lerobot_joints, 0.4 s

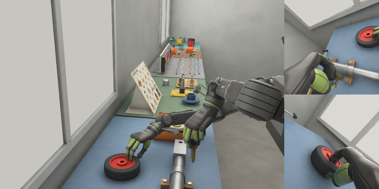R joints 57 13 -57 62 78 -29 -30, 659 54 36, 32 40 -86, 53 68 51, 27, tips 15 33 124, 23 75 125, 6 76 125, -10 40 61, -21 40 55. L joints 120 35 -107 124 82 -101 128, 420 167 187, 0 0 -100, -71 -70 0, 19, tips 15 -28 124, 24 -62 125, 6 -62 125, -10 -43 56, -22 -42 51. Torso joints 397. Base. Camera 451 1068 652, 17 -94 -30, -98 -18 1
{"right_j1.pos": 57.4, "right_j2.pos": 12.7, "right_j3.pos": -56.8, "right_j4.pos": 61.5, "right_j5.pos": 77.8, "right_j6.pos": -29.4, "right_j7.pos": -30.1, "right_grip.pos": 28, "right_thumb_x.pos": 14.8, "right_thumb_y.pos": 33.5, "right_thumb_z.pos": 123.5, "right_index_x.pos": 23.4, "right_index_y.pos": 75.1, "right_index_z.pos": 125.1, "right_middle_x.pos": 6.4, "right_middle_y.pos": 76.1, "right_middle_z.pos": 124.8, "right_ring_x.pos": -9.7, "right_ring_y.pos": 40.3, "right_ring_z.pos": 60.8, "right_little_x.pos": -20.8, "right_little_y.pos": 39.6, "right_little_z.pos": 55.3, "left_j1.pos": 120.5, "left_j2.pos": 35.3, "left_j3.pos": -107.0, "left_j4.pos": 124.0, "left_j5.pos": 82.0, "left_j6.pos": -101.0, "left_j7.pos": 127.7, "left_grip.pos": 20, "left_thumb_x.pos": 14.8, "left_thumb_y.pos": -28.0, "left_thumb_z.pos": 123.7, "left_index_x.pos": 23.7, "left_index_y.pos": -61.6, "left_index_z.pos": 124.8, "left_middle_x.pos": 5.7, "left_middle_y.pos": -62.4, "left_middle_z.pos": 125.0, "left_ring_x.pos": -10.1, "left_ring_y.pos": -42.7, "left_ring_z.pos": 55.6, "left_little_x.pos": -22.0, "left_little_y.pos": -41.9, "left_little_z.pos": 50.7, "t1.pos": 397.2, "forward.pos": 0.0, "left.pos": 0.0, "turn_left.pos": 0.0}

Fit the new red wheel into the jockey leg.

{"right_j1.pos": 58.0, "right_j2.pos": 14.1, "right_j3.pos": -56.8, "right_j4.pos": 64.8, "right_j5.pos": 75.7, "right_j6.pos": -30.1, "right_j7.pos": -26.2, "right_grip.pos": 11, "right_thumb_x.pos": 20.2, "right_thumb_y.pos": 71.2, "right_thumb_z.pos": 102.8, "right_index_x.pos": 21.6, "right_index_y.pos": 54.0, "right_index_z.pos": 119.1, "right_middle_x.pos": 5.5, "right_middle_y.pos": 56.1, "right_middle_z.pos": 117.8, "right_ring_x.pos": -9.7, "right_ring_y.pos": 41.2, "right_ring_z.pos": 57.0, "right_little_x.pos": -21.1, "right_little_y.pos": 40.8, "right_little_z.pos": 52.7, "left_j1.pos": 120.5, "left_j2.pos": 35.4, "left_j3.pos": -107.0, "left_j4.pos": 124.1, "left_j5.pos": 82.1, "left_j6.pos": -101.1, "left_j7.pos": 127.8, "left_grip.pos": 5, "left_thumb_x.pos": 17.7, "left_thumb_y.pos": -51.0, "left_thumb_z.pos": 115.7, "left_index_x.pos": 21.4, "left_index_y.pos": -49.0, "left_index_z.pos": 120.1, "left_middle_x.pos": 6.1, "left_middle_y.pos": -51.2, "left_middle_z.pos": 120.5, "left_ring_x.pos": -10.6, "left_ring_y.pos": -42.2, "left_ring_z.pos": 55.9, "left_little_x.pos": -21.6, "left_little_y.pos": -41.7, "left_little_z.pos": 51.1, "t1.pos": 397.3, "forward.pos": -0.1, "left.pos": 0.1, "turn_left.pos": 0.0}
